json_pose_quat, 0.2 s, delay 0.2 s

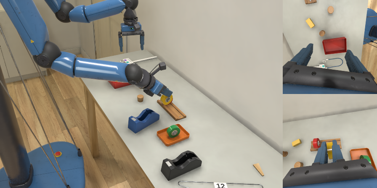R 649 -255 946, 74 25 -63, 32 -95 0, 18. L 553 41 1034, 3 -3 -100, -100 7 -3, 94. Base. Camera 296 -1163 1578, 21 80 -56, 97 -24 2
{"right": {"position": [0.649, -0.255, 0.946], "rotation": [0.068, -0.890, -0.146, -0.427], "gripper": 0.018}, "left": {"position": [0.553, 0.041, 1.034], "rotation": [0.001, 0.683, -0.730, 0.023], "gripper": 0.094}, "base": [0.000, 0.000, 0.000]}

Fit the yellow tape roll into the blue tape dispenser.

{"right": {"position": [0.562, -0.278, 0.943], "rotation": [0.094, -0.883, -0.204, -0.412], "gripper": 0.000}, "left": {"position": [0.552, 0.041, 1.034]}}
